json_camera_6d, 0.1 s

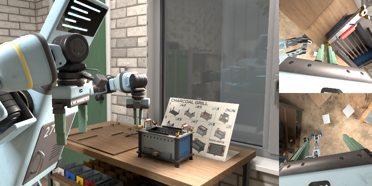R -165 100 698, 1 99 11, -20 11 -97, 110. L -8 146 1407, -1 99 11, 99 3 -13, 12. Base. Camera 482, 0 -99 -11
{"right": {"position": [-0.165, 0.100, 0.698], "rotation": [0.979, 0.013, -0.204, -0.205, 0.108, -0.973], "gripper": 0.110}, "left": {"position": [-0.008, 0.146, 1.407], "rotation": [0.131, -0.111, 0.985, 0.991, 0.026, -0.129], "gripper": 0.012}, "base": [0.000, 0.000, 0.000]}

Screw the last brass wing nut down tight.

{"right": {"position": [-0.164, 0.100, 0.699], "rotation": [0.979, 0.013, -0.204, -0.205, 0.108, -0.973], "gripper": 0.110}, "left": {"position": [0.001, 0.146, 1.411], "rotation": [-0.267, -0.107, 0.958, 0.964, -0.019, 0.266], "gripper": 0.025}, "base": [0.000, 0.000, 0.000]}
